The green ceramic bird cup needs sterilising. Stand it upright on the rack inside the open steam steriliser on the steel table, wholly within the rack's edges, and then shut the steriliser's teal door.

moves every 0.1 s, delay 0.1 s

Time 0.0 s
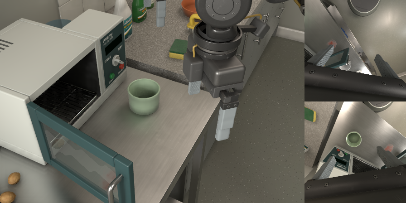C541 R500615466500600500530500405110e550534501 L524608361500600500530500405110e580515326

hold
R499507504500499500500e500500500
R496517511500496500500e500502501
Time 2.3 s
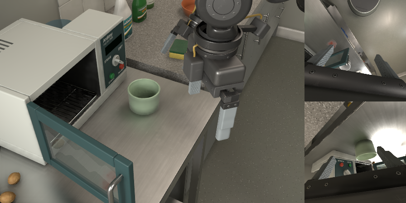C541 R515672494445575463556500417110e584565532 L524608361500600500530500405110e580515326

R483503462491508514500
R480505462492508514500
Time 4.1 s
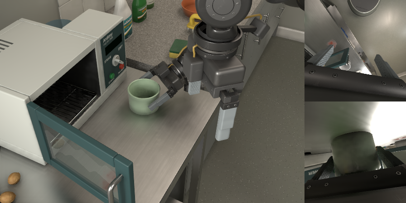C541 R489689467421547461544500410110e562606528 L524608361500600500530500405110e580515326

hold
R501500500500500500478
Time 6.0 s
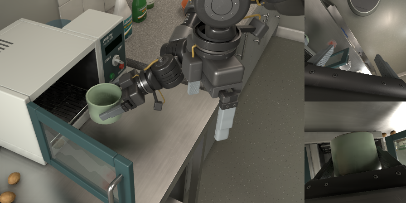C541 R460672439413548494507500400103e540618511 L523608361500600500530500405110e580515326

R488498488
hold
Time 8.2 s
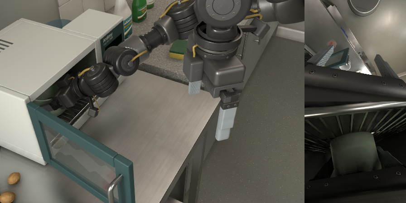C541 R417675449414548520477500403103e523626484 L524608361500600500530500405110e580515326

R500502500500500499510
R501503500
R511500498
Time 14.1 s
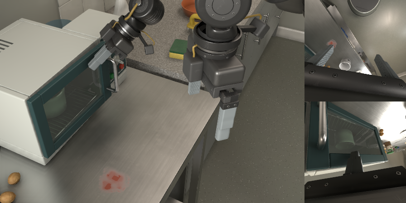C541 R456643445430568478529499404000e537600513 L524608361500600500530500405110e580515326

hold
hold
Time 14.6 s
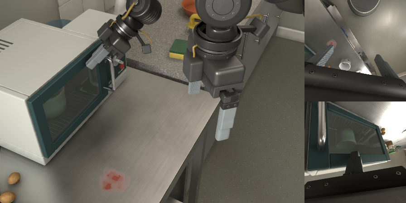C541 R455642446430568479529499404000e537601513 L524608361500600500530500405110e580515326

R514481493501493500540
R519473489501490500540
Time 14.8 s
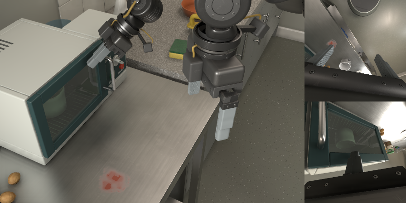C541 R457640445431568477532500405000e537600513 L523608361500600500530500405110e580515326

R522469487500489500540
R523467486500488500540
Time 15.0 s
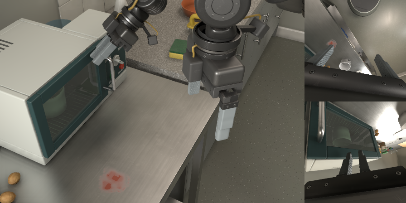C541 R461634442433568472539500408024e538598514 L524608361500600500530500405110e580515326

R522469487500488500540
R517476489500490500540
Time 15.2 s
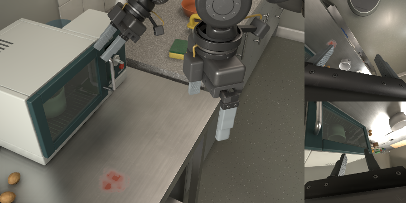C541 R466627440435568466547501411053e538595515 L524608361500600500530500405110e580515326

R512483492500493499540
R507491496500496499535
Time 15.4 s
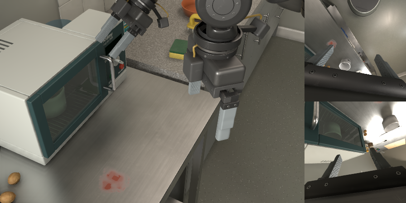C541 R469623438437568462552501415082e539593515 L524608361500600500530500405110e580515326

hold
hold
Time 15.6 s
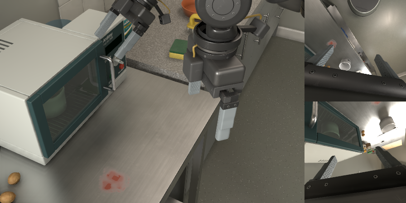C541 R471621437439569461554500416109e539592515 L524608361500600500530500405110e580515326

hold
hold
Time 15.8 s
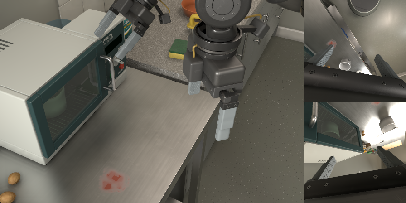C541 R471621437439569461554500416110e539592515 L524608361500600500530500405110e580515326

hold
hold
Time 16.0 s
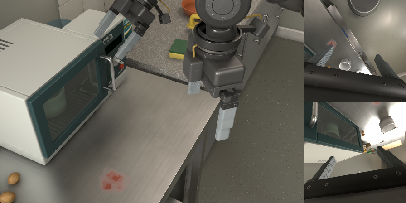C541 R471621437439569461554500416110e539592515 L524608361500600500530500405110e580515326

hold
hold
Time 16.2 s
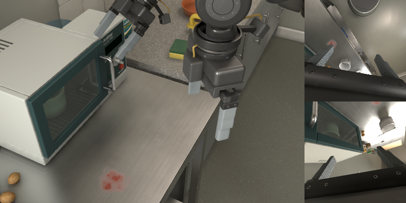C541 R471621437439569461554500416110e539592515 L524608361500600500530500405110e580515326

hold
hold
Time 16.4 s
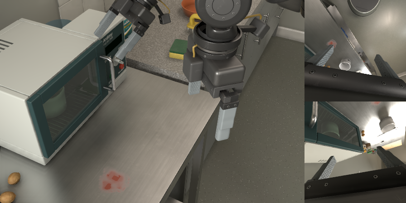C541 R471621437439569461554500416110e539592515 L524608361500600500530500405110e580515326

done
